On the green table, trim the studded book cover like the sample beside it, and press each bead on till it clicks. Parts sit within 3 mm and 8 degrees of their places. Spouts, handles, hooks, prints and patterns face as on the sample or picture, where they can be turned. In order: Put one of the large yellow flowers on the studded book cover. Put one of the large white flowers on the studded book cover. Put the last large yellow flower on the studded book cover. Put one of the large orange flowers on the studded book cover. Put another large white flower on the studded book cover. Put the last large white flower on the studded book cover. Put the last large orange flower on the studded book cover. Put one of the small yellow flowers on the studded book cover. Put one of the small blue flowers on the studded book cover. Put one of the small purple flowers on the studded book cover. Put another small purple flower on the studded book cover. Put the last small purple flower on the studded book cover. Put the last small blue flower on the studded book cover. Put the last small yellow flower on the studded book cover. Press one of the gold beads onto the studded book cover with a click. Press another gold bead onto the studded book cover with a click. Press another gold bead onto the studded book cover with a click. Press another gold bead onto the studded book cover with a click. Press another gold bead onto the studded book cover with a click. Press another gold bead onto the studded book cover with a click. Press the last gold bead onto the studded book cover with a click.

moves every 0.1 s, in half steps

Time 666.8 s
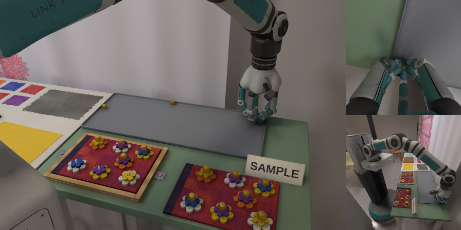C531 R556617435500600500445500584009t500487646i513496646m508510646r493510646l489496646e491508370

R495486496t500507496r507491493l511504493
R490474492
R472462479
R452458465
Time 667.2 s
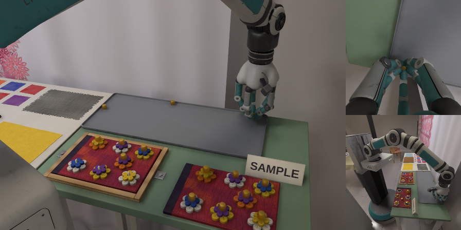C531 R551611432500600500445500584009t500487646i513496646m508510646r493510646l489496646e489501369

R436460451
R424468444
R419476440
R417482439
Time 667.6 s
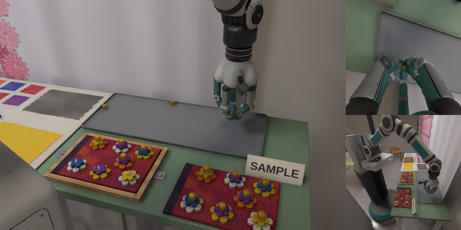C531 R535605420501600500445500584009t500487646i513496646m508510646r493510646l489496646e481481363

R418488437
R416490437
R415492438
R417494439
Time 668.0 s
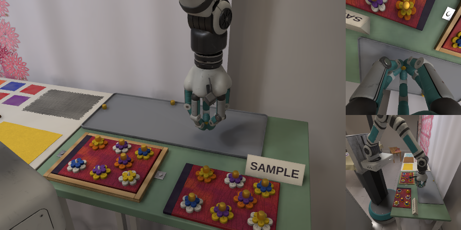C531 R516603407501600500445500584009t500487646i513496646m508510646r493510646l489496646e471467356

R418498437
R418498437i488503492m492491493r507491494
R417500439
R417502439
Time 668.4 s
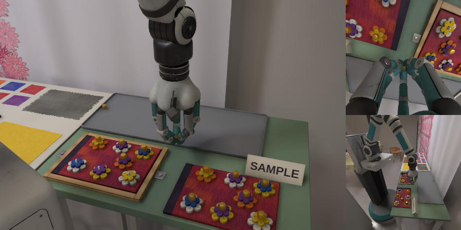C531 R498603394500600500445500584009t500487646i513496646m507510646r493510646l488496646e462458349

R417504439
R420504438
R423508442
R431510447
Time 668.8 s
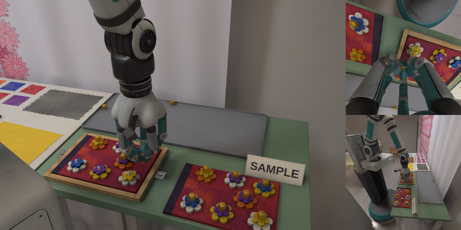C531 R480605381500600500445500584009t500487646i513496646m507510646r493510646l488496646e454452343

R449512461
R468512473
R486508488
hold
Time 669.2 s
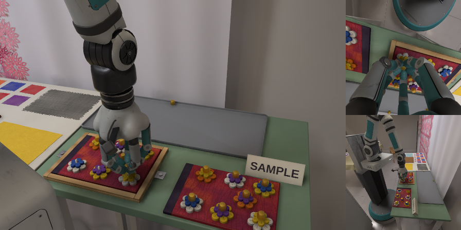C531 R474607377500600500445500584009t500487646i513496646m507510646r493510646l488496646e452452342

R501498498
hold
Rt500509495i486504492m492489492r508489492l514504492
R501504498t500514491i480506487m488483487r512483487l520507486
R501508498t500515491i479506486m487483486r513483486l521507485
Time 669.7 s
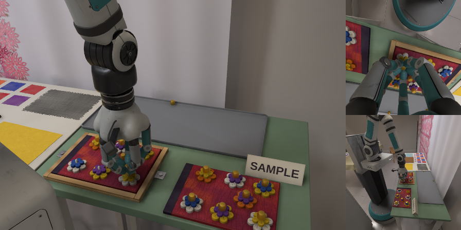C531 R474608377500600500445500584008t500487646i512496646m507510646r493509646l489496646e452452343

R501510498r513483486
R499508497m487483486
R499508497
R501506498
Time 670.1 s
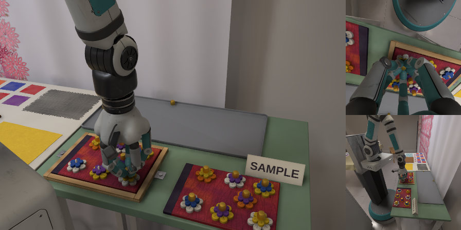C531 R474610377500600500445500584008t500488645i512496646m507510646r493509646l489497646e453453345

hold
hold
hold
R499504497
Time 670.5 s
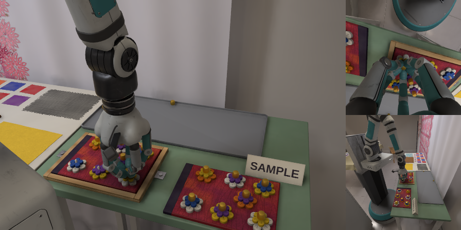C531 R474611377500600500445500584008t500488645i512496646m507510646r493509646l489497646e454453345

R499508497
R499508497
R499512497
R499516497
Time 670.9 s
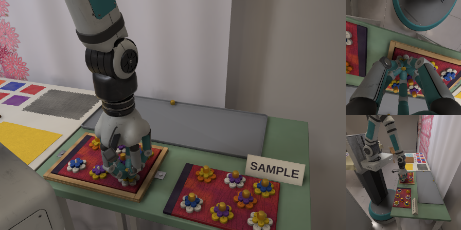C531 R474611377500600500445500584008t500488645i512496645m507510646r493509646l489497645e454454346

R499518497
R500518496
hold
R499516497
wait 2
R499508497
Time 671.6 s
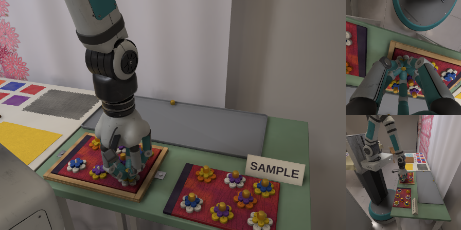C531 R474611377500600500445500584008t500488645i512496645m507510646r493509646l489497645e454454346

R499502497t500511494i484505490m490487490r510487490l516505490
R499500497t500504498i494502497m496495497r504495497l506502497
Rt500500499i501500500m500500499r500500499l500501500
Rt500499500m500501500r500500499l500500499
Rr500500499l500500499
Rt500499500i500500499m500501500r500501500l499500500
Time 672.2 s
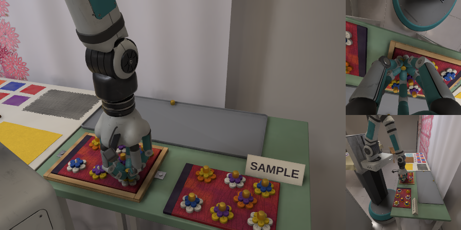C531 R474611377500600500445500584012t500486646i514496646m508511646r492510646l487496646e454454346

R499498497i501500500l499500500
R499484502t500498500i502499500m502502500r499502500l498500500
R495466511t500499499m501501499r499501499l499500499
R486452538t500497500i503499500m502503500r498503500l497499500
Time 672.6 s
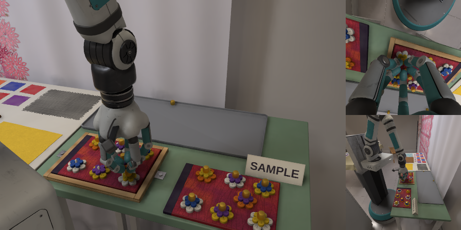C531 R473606379500600500445500584015t500484646i516495646m509513646r491512645l486496645e452452343

R476448562m502503500r497504500l496499500
R470458583t500497501m502503501r498504501l496498501
R466472596i502499501l497499501
R464486602r499501501
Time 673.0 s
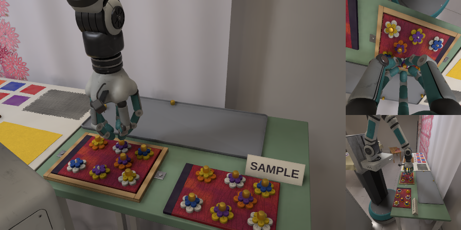C531 R466598399500600500445501584022t500481646i518494646m511515646r489516646l482494646e445451345

R463492604
R463498604
R464502602
R465506600
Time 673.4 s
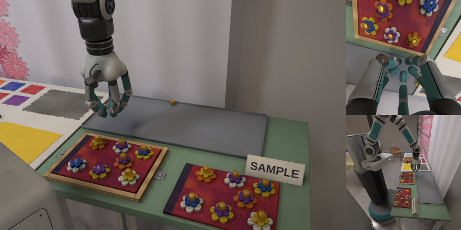C531 R458599422500600499445501584023t500481646i519494647m511516646r488516647l482494646e443457357

R465510600
R464514602
R465518600
R467522595
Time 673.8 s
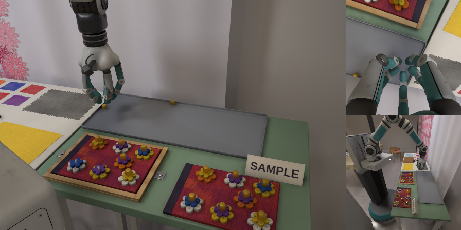C531 R450603445500600499445501584023t500481646i519494647m511516646r488516647l482494647e440467371

R469526585
R477526560
R487522536
R496512516
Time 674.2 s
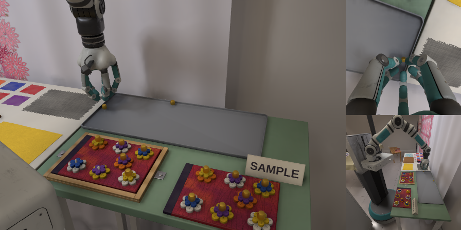C531 R446608457500600499445501584023t500481646i519494647m511516646r488516647l482494647e438478380

hold
hold
hold
hold
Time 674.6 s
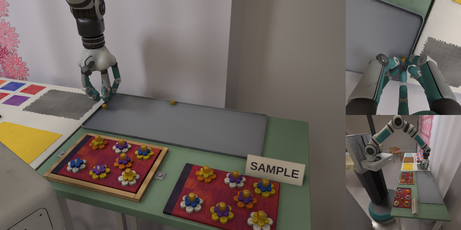C531 R446608457500600500445500584023t500481646i519494647m511516646r488516647l482494647e438478381

R509504493500500496500
R519512491498500490500
R517518490496500490500
R511522494496500490500
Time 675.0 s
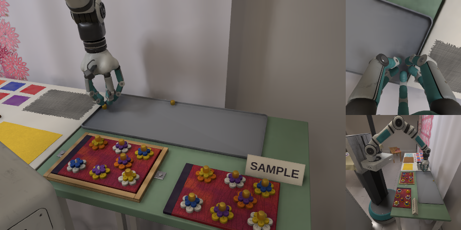C531 R449612456506600497445505584023t500481646i519494647m511516646r488516647l482494647e438480382

R506516496
R502508496
R502502494
R503500493
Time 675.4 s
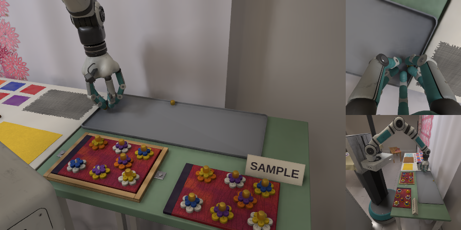C531 R450614456508600497446507584022t500481646i519494647m511515646r488516647l482494647e438482383

R507500488m501502501
R511500485
R512498481m502502501
R511496483m502502502
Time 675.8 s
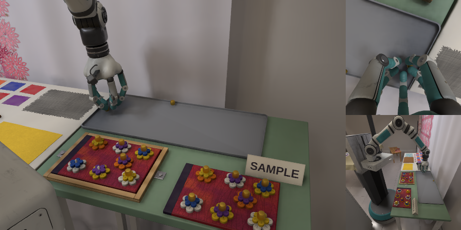C531 R452614453508600497445507584023t500481646i519494647m511516646r488516647l482494647e439480382

R504488491503500503500
R494478500503500508500m502502501
R485476505502500510500m500500499
R480482507504500510500
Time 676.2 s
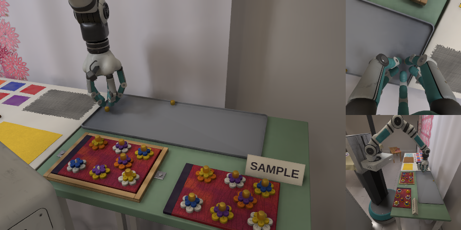C531 R450610454502600499445502584024t500481647i519494647m512517647r488516647l482494647e439478380

R486490503m499499500
hold
Rm500499500
R501498498
hold
R499506497
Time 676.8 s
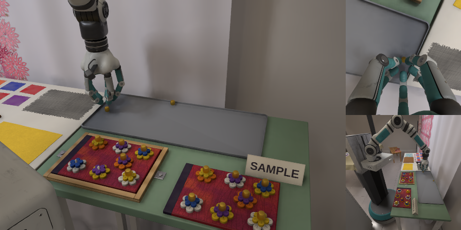C531 R449609454500600500445500584023t500481647i519494647m512516647r488516647l482494647e439477380

R499514497
R499520497
R499524497
R499522497
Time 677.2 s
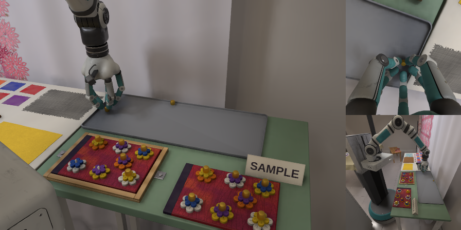C531 R449614454500600500445500584023t500481647i519494647m512516647r488516647l482494647e439480381

R501516498
R501508498
hold
hold
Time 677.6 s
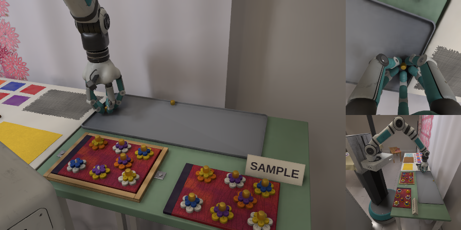C531 R449617454500600500445500584023t500481647i519494647m512516647r488516647l482494647e440481383

Rt500502500i498501500m499499500r501499500l502500500
Rt500505500i495502500m497496500r503496500l505501500
hold
Rt500505500i495502500m497496500r503496500l505502500
Rt500505500i495502500m497496500r504495500l505502500
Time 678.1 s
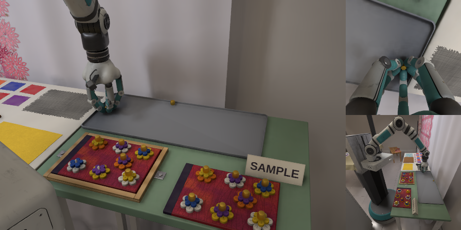C531 R449617454500600500445500584013t500486647i514496647m509512647r491512647l487495647e440481383

Rt500505500i495501500m497496500l505502500
Rt500501499i498500499m499499499r501498499l502501499
Rt500504497i493502496m496495496r504495496l506502496
Rt500507495i489503493m493491493r507491493l511503493
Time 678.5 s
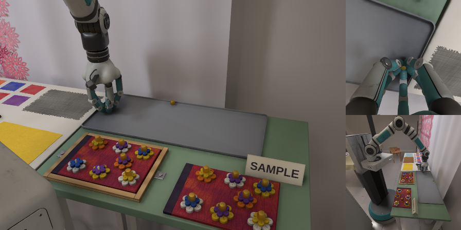C531 R449617454500600500445500584011t500487647i513496647m508511647r492511647l488496647e440481383

Rt500509495i487504492m492489492r508489492l513504492
hold
Rl512504493
Rm493491494
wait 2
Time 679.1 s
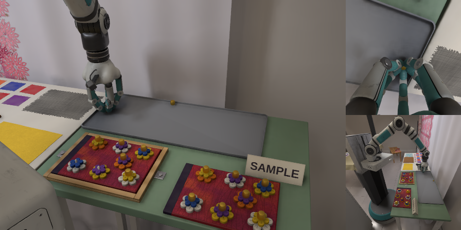C531 R449617454500600500445500584009t500488646i512496647m508510646r492510647l488496646e440481383

R500486494
R499472487
R498458469
R495452446
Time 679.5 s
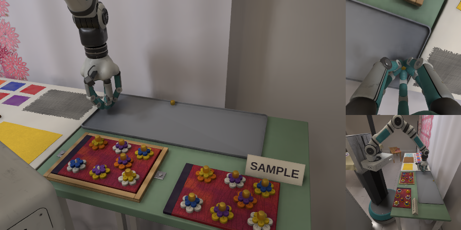C531 R448612451500600500445500584009t500488646i512496647m508510646r492510647l488496646e439476379

R494456422
R494466406
R493476397
R492484395
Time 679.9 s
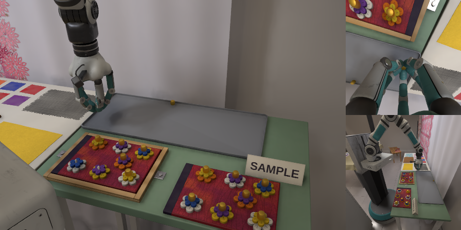C531 R447604432500600501445500584009t500488646i512496647m508510646r492510647l488496646e438463366

R492490395
R492494395
R492500395
R493504397
